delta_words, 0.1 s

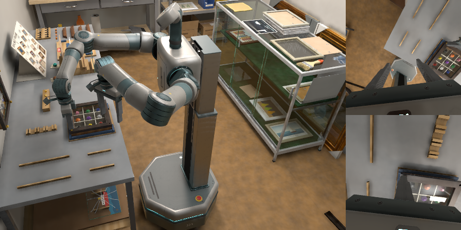R -521 1110 1264, -1 100 0, -30 -1 95, 0. L -263 907 1115, 0 100 0, -84 0 55, 90. Base. Camera 1190, 1 63 78, 100 -2 0

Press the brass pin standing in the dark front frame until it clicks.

R left 1 down 10 away 1 tipaway 0 open 1 L left 1 near 1 tipaway 0 B500500500
